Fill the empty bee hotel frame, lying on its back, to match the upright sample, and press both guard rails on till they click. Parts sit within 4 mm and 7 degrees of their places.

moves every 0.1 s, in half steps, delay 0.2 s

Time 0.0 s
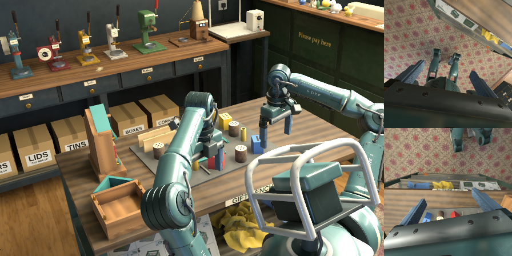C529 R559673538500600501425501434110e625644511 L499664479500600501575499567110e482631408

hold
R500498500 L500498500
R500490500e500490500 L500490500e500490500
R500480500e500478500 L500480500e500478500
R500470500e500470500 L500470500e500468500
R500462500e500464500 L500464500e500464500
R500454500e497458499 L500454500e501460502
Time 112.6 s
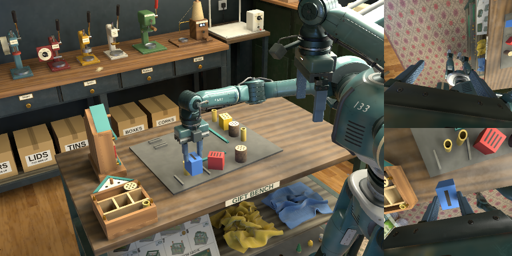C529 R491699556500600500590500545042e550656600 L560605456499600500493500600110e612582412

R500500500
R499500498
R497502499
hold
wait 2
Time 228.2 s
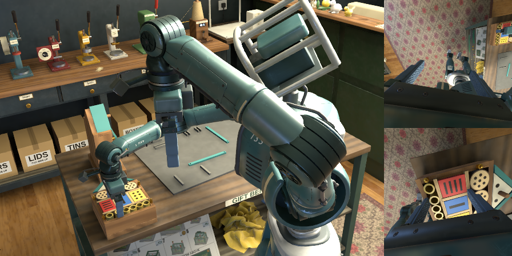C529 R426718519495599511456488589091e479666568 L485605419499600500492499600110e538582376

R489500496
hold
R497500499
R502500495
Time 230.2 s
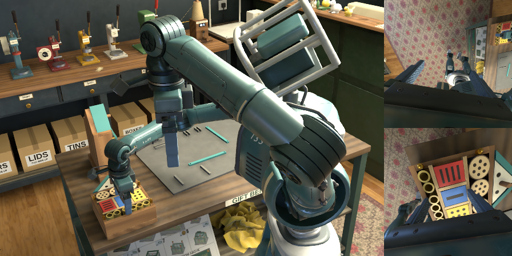C529 R432718522495599511456488589091e482666574 L485605419499600500492500600110e538582376

R487500496
hold
hold
R504500494
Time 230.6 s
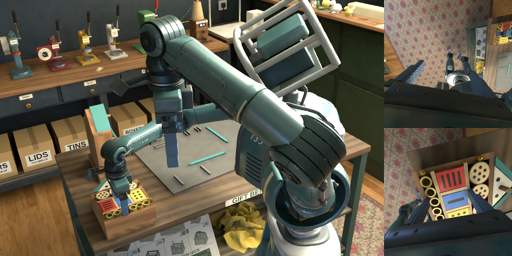C529 R430718521495599511456488589091e481666572 L485605419499600500492500600110e538582376

R510500493
R535500507
R555500524
R538500523
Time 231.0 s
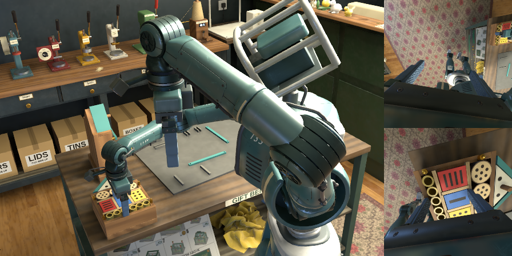C529 R435718522494599511456487589091e482667573 L485605419499600501492499600110e538582376

R512500514
R497502508
R496502504
hold
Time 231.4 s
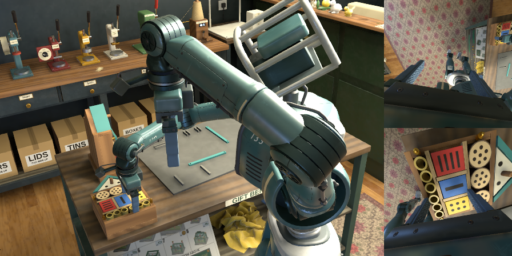C529 R438718525494599511456488589091e485667578 L485605419499600500492499600110e538582376

hold
R495500498
R492500497
R489500496
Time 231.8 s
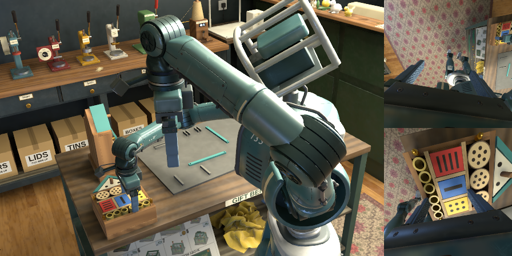C529 R437718525495599511456488589091e485667578 L485605419499600500492500600110e538582376

R489500496
hold
hold
R502500495
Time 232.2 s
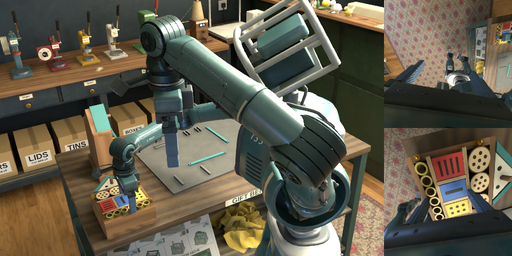C529 R436718524495599511456488589091e484667577 L485605419499600500492499600110e538582376

R510500493
R531500504
R549502522
R536502522
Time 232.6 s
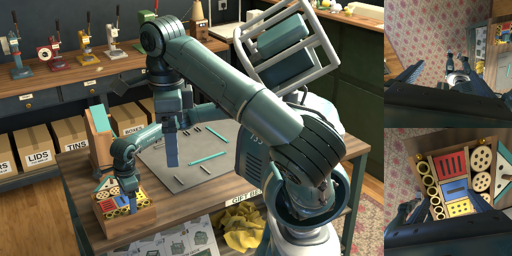C529 R440718525494599511456487589091e485667578 L485605419499600500492499600110e538582376

R512502514
R497502508
R496500506
hold
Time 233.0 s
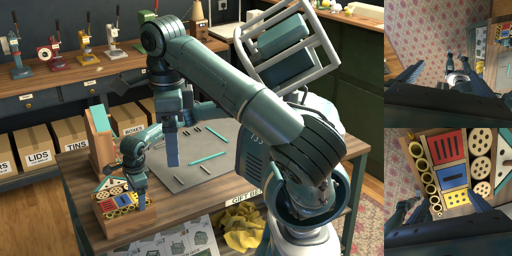C529 R443718527495599511456488589091e488667582 L485605419499600501492499600110e538582376

R496500502
hold
R495500498
R494500496
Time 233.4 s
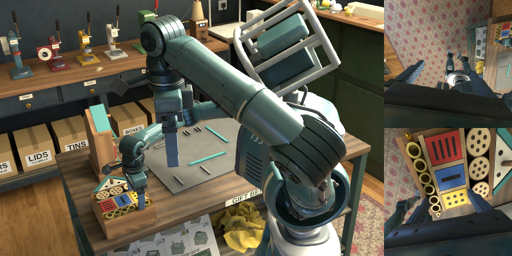C529 R443718528495599511456488589091e488667583 L485605419499600500492499600110e538582376

R494500496
hold
hold
R502500495
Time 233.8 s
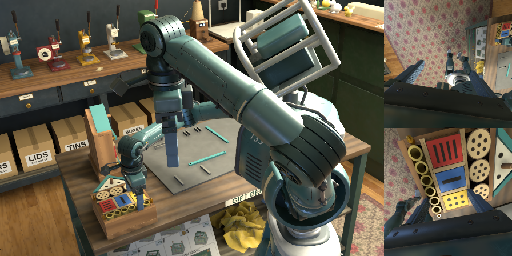C529 R442718527494599511456488589091e488667582 L485605419499600500492500600110e538582376

R504498491
R503484492
R497468499499500498500
R478470513493500495500
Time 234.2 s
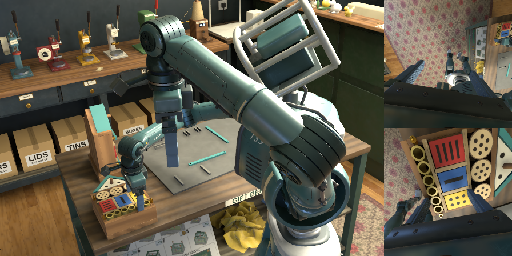C529 R442717526494599511456488589091e487667581 L485605419499600500492500600110e538582376

R457484526485500492500
R445496534479500490500
R444500535479500490500
R448500530482500491500
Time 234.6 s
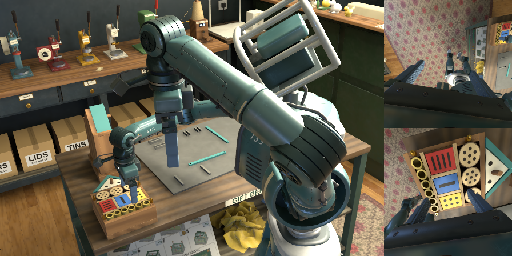C529 R433713532501600499455501590091e487664582 L485605419499600500492500600110e538582376

R460500522486500494500
R479500511492500497500
R493502504
hold
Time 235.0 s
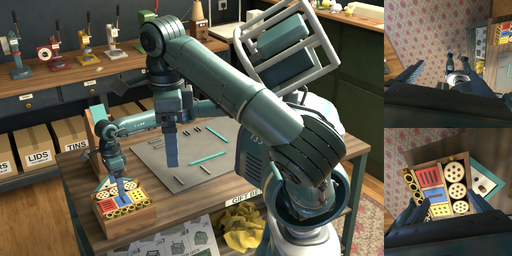C529 R426713536505599491456511589091e486663581 L485605419499600500492500600110e538582376

hold
R501508502
R499516503
R499520503
R500518500
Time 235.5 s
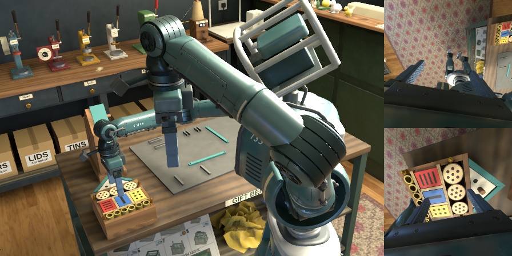C529 R426714536505599491456510589091e486664581 L485605419499600500492500600110e538582376

R500514500
R500512500
hold
R499502498
